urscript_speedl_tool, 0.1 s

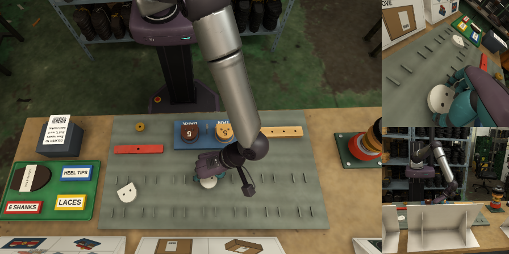R 8 744 133, -1 100 -8, -99 -2 -11, 34, tips 15 12 124, 15 79 125, 6 44 65, -10 41 58, -21 41 52. Base. Camera 1634, -6 92 39, 100 7 0

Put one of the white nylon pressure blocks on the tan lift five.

speedl(in_tool([-0.123, -0.048, -0.143, 0.00, 0.00, 0.00]), a=5)
rq_move(204)
set_thumb([0.000, 0.000, 0.000])
set_index([0.000, 0.000, 0.000])
set_middle([0.000, 0.000, 0.000])
set_ring([0.000, 0.000, 0.000])
set_little([0.000, 0.000, 0.000])
set_base([0.000, 0.000, 0.00])
